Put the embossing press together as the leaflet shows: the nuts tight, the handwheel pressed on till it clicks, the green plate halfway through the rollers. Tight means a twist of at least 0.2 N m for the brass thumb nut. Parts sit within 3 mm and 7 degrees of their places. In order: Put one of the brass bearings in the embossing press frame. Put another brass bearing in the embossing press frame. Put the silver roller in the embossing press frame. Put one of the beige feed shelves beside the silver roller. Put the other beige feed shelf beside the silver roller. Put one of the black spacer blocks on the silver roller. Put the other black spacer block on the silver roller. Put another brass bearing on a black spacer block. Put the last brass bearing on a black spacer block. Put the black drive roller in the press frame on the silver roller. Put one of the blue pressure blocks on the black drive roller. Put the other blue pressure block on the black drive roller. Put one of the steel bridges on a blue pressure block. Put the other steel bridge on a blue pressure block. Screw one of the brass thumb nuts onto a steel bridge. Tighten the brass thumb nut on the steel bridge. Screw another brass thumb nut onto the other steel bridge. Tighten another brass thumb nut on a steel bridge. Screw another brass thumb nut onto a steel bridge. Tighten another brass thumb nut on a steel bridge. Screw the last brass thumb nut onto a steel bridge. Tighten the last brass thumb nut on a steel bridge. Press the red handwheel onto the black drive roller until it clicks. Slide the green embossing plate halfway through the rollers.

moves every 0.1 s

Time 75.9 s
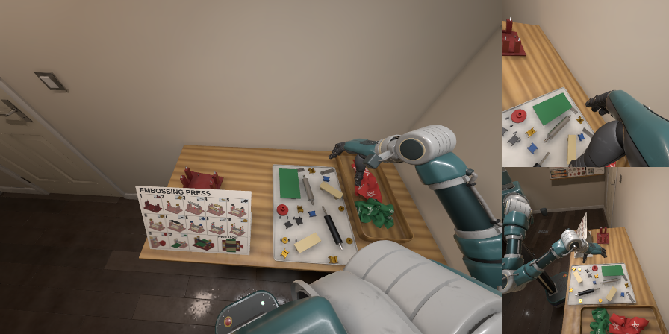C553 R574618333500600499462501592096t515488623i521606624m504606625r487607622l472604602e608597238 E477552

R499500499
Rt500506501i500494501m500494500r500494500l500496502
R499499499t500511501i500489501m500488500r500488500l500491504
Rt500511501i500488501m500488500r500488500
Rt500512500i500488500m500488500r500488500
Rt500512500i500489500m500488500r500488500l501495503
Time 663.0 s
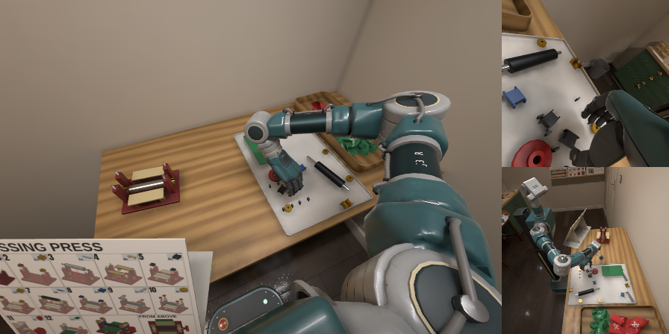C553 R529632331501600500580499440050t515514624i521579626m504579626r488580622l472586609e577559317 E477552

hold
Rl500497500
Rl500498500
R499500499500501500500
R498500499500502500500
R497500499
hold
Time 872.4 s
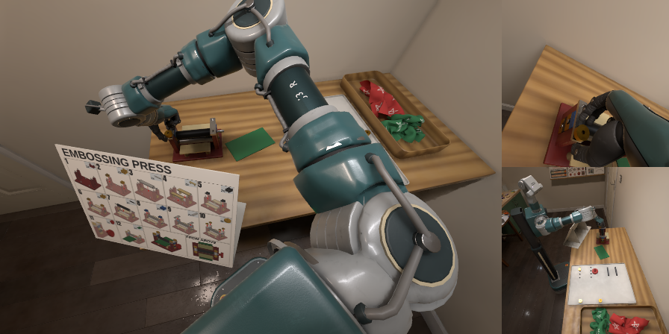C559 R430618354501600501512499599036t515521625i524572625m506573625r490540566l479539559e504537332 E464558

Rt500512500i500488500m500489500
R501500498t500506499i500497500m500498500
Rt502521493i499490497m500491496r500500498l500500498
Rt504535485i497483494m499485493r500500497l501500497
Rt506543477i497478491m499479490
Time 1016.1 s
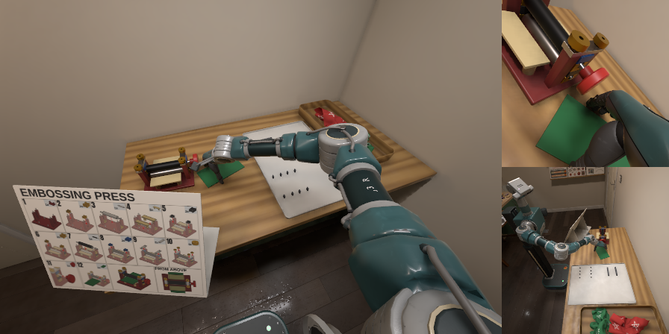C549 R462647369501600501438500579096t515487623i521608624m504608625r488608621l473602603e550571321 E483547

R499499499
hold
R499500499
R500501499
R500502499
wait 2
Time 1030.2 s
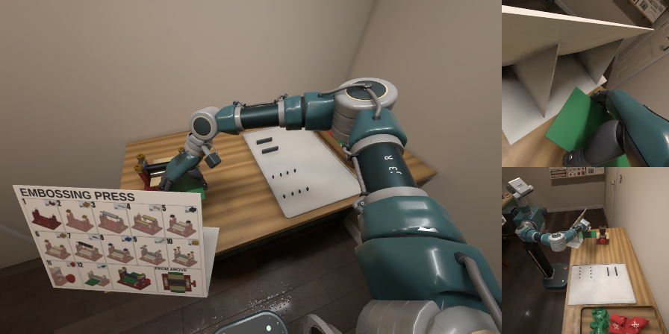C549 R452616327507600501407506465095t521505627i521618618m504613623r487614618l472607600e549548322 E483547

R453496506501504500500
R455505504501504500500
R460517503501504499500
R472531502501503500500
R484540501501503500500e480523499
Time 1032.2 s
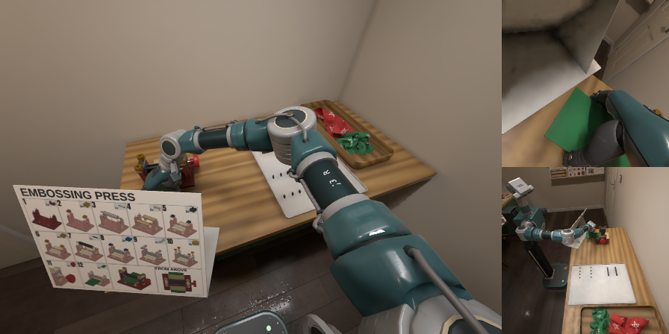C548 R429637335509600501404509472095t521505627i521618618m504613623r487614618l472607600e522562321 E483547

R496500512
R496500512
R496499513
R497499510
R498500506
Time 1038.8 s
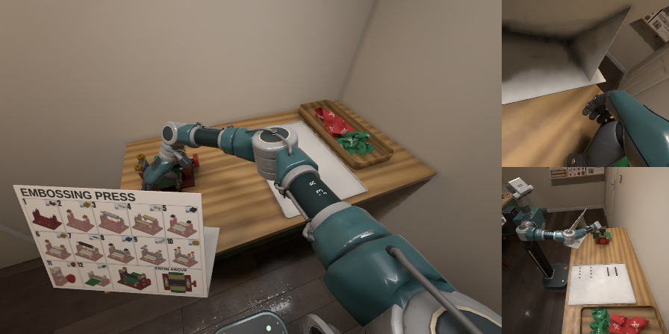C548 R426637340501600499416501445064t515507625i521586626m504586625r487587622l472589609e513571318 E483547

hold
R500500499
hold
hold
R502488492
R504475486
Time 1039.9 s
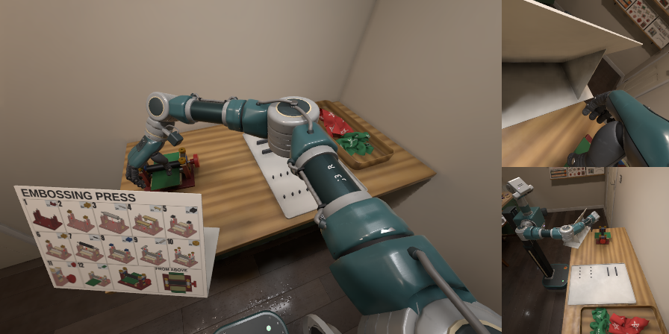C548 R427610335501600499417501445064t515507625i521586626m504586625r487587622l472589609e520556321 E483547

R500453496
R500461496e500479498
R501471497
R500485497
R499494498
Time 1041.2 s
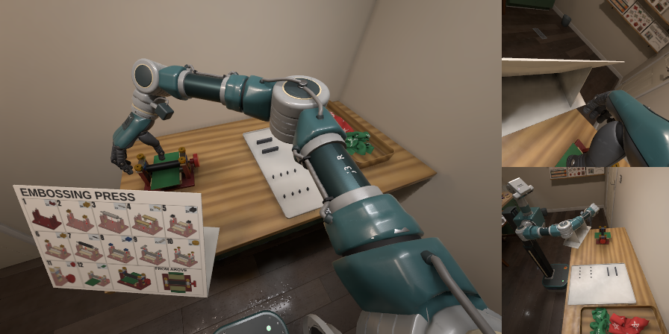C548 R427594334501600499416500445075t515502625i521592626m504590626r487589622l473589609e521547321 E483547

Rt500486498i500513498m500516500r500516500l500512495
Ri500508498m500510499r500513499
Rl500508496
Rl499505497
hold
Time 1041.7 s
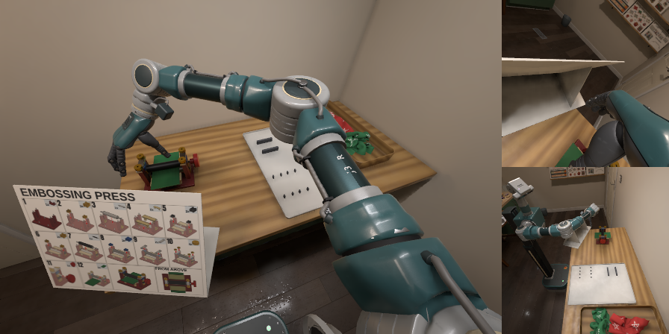C548 R427594334501600499416500445096t515488623i521606624m504606625r487606622l472602603e521547321 E483547

R498497496501505499500t500505501i500490501m500494500r500495500l500495503
R496492491502515497500t500511501i500485501m500489500r500489500l500491504
R494488487503525495500t500513501i500486500m500488500r500489500l500490505
R493486484503533493500t500513500i500488500m500488500r500489500l500492503e504461493
R492486485502537492500t500512500i500487500m500488500r500489500l500491502e497453487
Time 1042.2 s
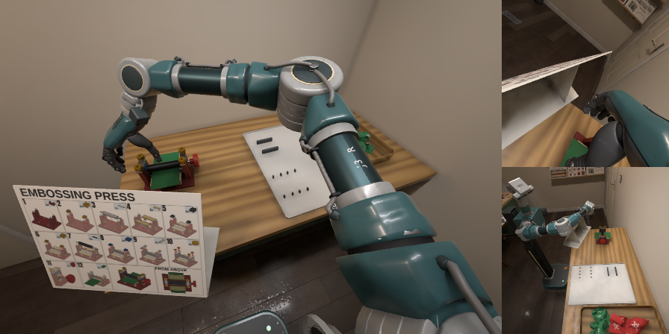C549 R425590330508600501404508474074t515502624i521588625m504593625r487594622l472591609e523537319 E483547

R492487486501538491500t500513500i500487500m500488500r500489500l500488500e489452482
R493489487500538491500t500513500i500488500m500488500r500489500e482457479
R493489488499538491500t500511500i500495500m500488500r500488500e478462477
R494489489497538491500t500509500i500495500m500495500r500489500l500499499e475467475
R494489490496538492500t500502500m500495500r500494500l500496500e475477478
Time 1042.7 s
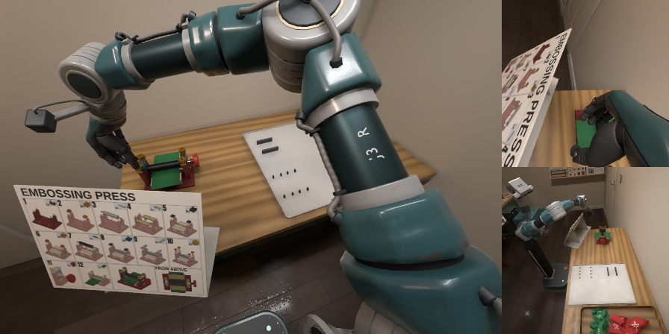C548 R423584324521597490411524540039t515520624i521573625m504575625r487575622l472578609e515515309 E483547

R495488490496538492500t500503500i500498500m500497500r500497499e479495489
R496489490495538493500t500505499i500497500e482510499
R496489490493539494500t500501500i500500501r500499500e484518504
R496488489492538495500t500507499i500496500m500498500e484522506
R496487488492537496500t500499500i500501500m500499500e485523506
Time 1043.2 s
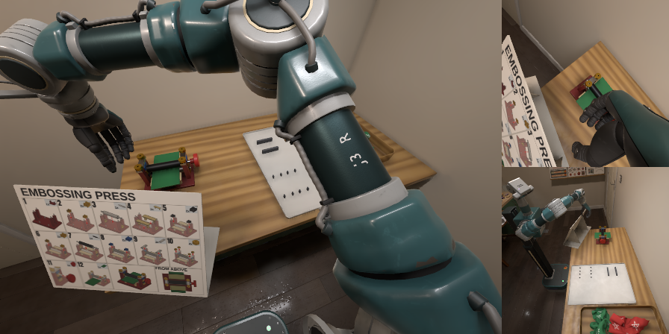C548 R420578319517592465459538583032t515524624i521570626m504571625r487572622l472574609e506518307 E483547

R496488487492537497500e486523505
R497491486492533498500m500501500e488518503
R496495486493526499500e491510500
R497499488496517499500
hold
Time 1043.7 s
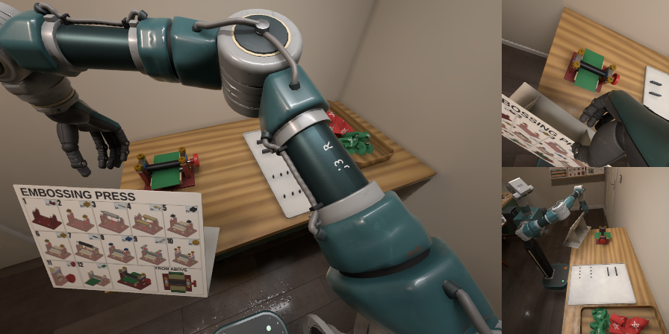C548 R417574312497587451505549587033t515523624i521571626m504572625r487572622l472574609e501524308 E483547

hold
hold
hold
hold
R500510491
R501521485499500500500
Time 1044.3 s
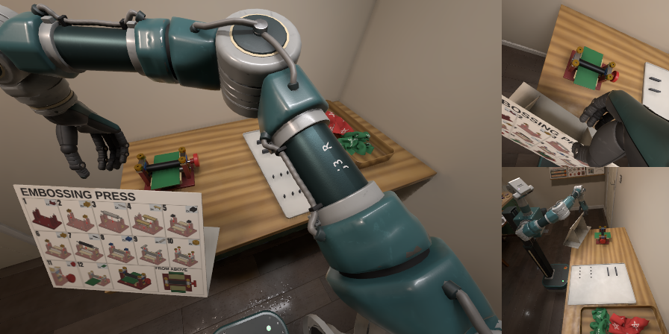C548 R417575311497587451506549587033t515523624i521571626m504572625r487572622l472574609e501524308 E483547

R501526483e501516507
R500523486e500520508
R500519488e499517506
R500514490
R500507494
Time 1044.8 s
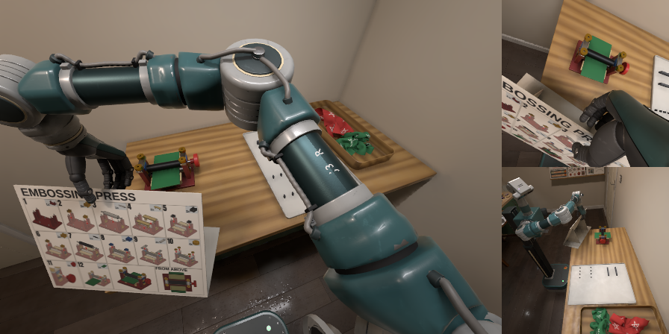C548 R417587304497587450506550586033t515523624i521571626m504572625r487572622l472574609e501532311 E483547

R500502497
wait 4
R501499499
hold
hold
hold
Rt500504501i500494500m500495500r500495500l500495500
hold
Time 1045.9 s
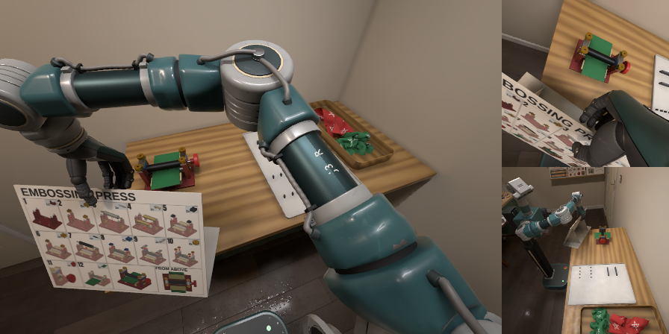C548 R418587303497586450506550586029t515524625i521568626m504569625r487569622l472572609e501532311 E483547

Rt500504500i500494500m500495500r500494500l500495500
Rt500506500i500494500m500495500r500494500l500495500
Ri500494500m500495500r500494500l500495500
Rt500505500i500494500m500495500r500494500l500495500
Rt500505500i500494500m500495500r500494500l500495500
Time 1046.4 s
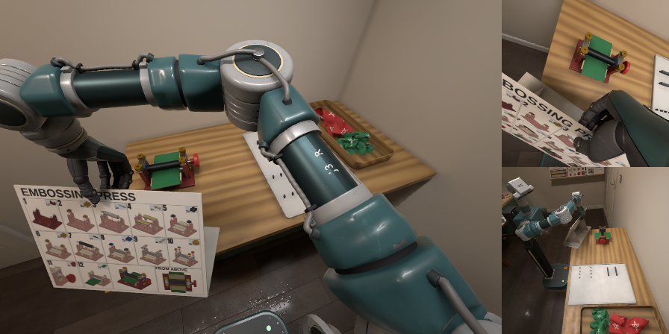C548 R418587303497586450506550586013t515532625i521559626m504561625r487560622l472564609e501532311 E483547

Rt500505500i500494500m500495500r500494500l500495500
Rt500505500i500493500m500495500r500494500l500495500
Rt500505500m500495500r500494500l501495500
Rt500506500i500498499m500495500l501495500
Rm500494500l500495500
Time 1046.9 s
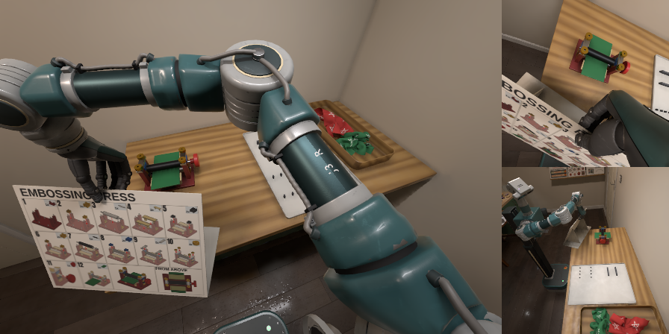C548 R418587303497587450506550586001t515538625i521553626m504554626r487553623l473556609e501532311 E483547

Rt500506498i499494498m500500499r500498499l500492500
R500500499t501511495i499490497m500499498r501496498
Rt501515493i499488496m501498497
Ri499490497l501499500
Rt502516494r500498499l501499500
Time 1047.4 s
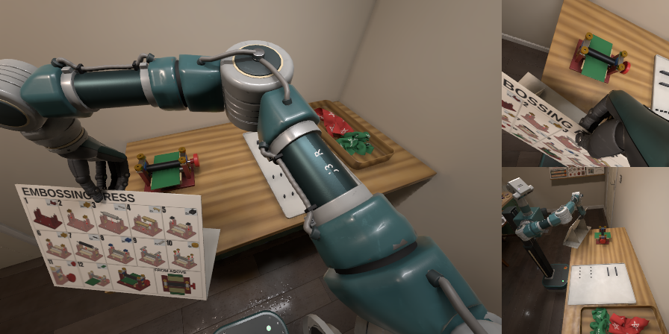C548 R418587304497586450506550586000t515538624i521551626m504552624r488551622l472550610e501532311 E483547

Rm500499500r500499499
hold
hold
R506499505500497500500
R512498512500494500500
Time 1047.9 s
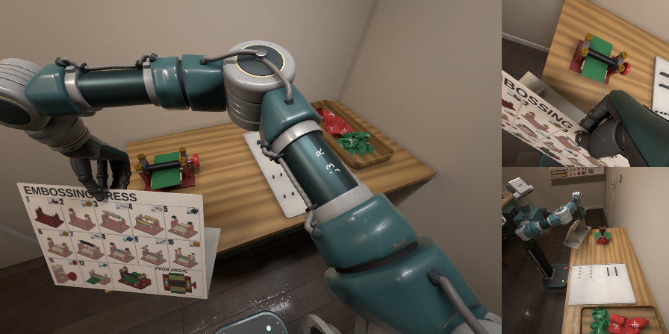C548 R419587305498586450504550586000t515538624i520551626m504552624r488551621l472550610e502532312 E483547

R518498520501491500500
R521499524501487500500
R523499526500484500500
R524499526500484500500
R523499526500484500500e522503508
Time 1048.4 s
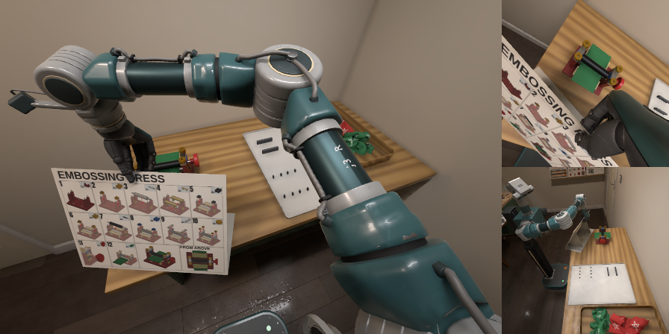C548 R431587318510587451483550585000t516538624i520551626m504552624r488550621l473549610e513534316 E483547

R521499524500486500500
R517499520500489500500
R513499515500493500500
R507499507t500516495m500499500l500499499
R502499501501499500500
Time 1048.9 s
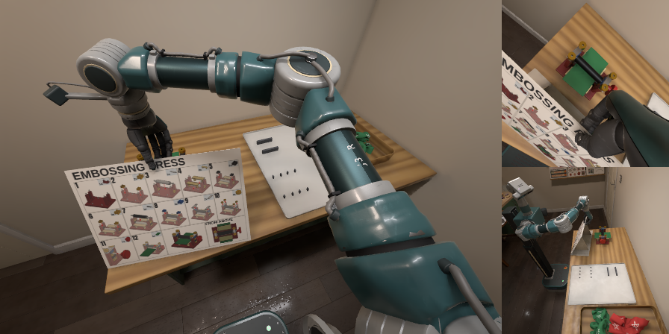C549 R438587326517586453472550582000t516538625i520551626m504551624r488550621l473549609e520536318 E483547

hold
hold
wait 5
Rt500508498i500495499
Rt501500500i500501500m500499500
Rt500499500m500501500r500501500l500501500
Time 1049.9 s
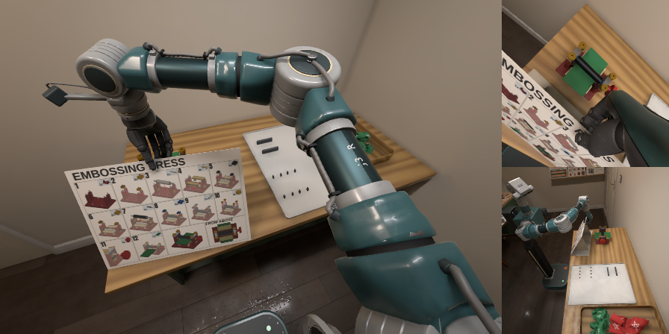C548 R438587326517587453471550582000t516537625i521553626m504552624r488550621l473548609e520536319 E483547

Rt500498500i499501500m500502500r500502500l500502500
Rt500498500i500501500m500503500r500503500l500503500
Rt500497500i500502500m500503500r500504500l500504500
Rt500493499i500511499m500509500r500510501l499513501
Rt499488499i500517498m500514500r500510500l499516501
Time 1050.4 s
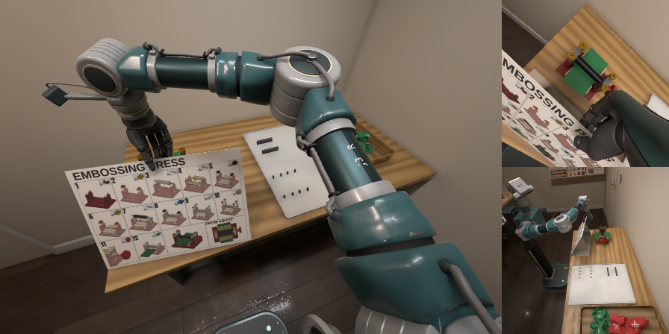C548 R438587326517587453471550582013t516532625i520560626m504559624r488559621l472558609e520536319 E483547

R499500499t499485500i500518499m500516501r500513500l500520500
Rm500512501r500511500l500513500
Rt500495500i501504501r500511501l501509500
Rm500503500
hold
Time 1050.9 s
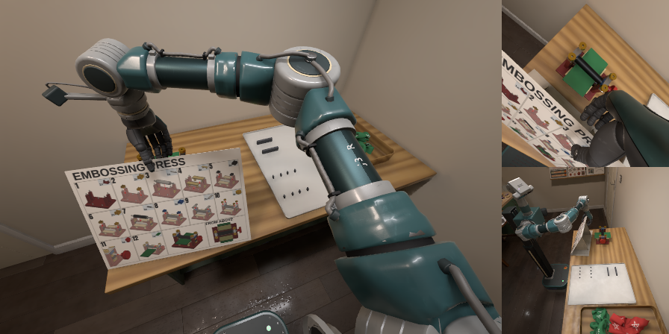C548 R438587326517587453471550582039t515520624i521574626m504574625r488575622l473576610e520536319 E483547

Rl500501500
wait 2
R499497499
R499494501
R497489504
R496484507
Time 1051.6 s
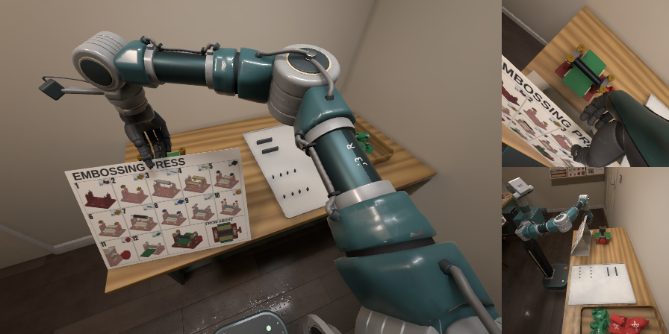C548 R437584328517587453471550582040t515520624i521574626m504574625r488575622l473577610e519535318 E483547

R495479510
R495475512
R496478510500500500500
R497489504
R499497500
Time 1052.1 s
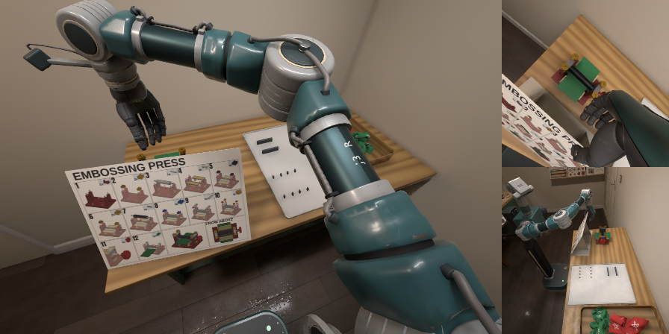C548 R435575333517587453471550582040t515520624i521574626m504574625r488575622l473577610e515531316 E483547

hold
hold
hold
R498491503t500498500i500502499m500502500r500502500l500502500
R496483508t500492500i500508499m500508500r500508500l500507500
R495479510t500487500i500513500m500513500r500513500l500513499e487490492
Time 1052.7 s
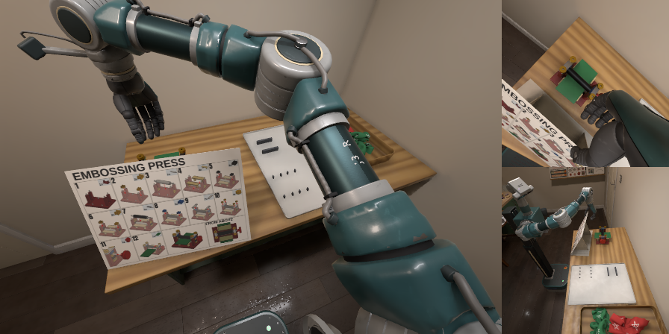C548 R435571335517587453471550582049t515515624i521579625m504579625r488580622l473582610e514530315 E483547

R495480509t500483500i500516500m500516500r500516500l500512499
R496479509t500487500i500512500m500512500r500513500l500509498
R496480509m500507500l500505498
R497488505l500504498
R499495501t500499500
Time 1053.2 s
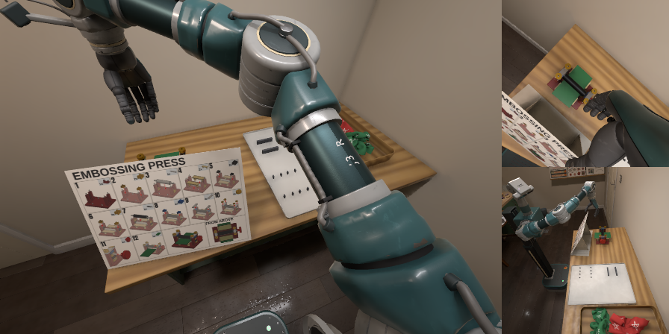C548 R433562340517587453471550582079t515500624i521594625m504594625r488595622l473592608e508526311 E483547

hold
hold
hold
hold
hold
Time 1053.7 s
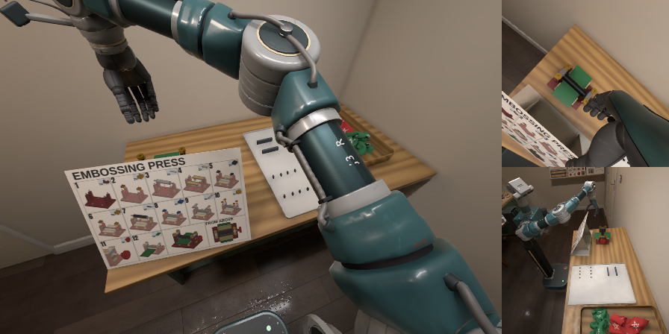C548 R433562340517587453471550582079t515499625i521594625m504594625r488595622l473592608e508526311 E483547

hold
hold
hold
hold
hold
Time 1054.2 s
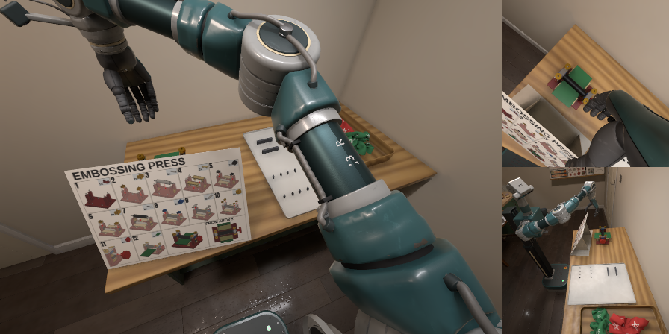C548 R433562340517587453471550582079t515499625i521594625m504594625r488595622l473592608e508526311 E483547

done
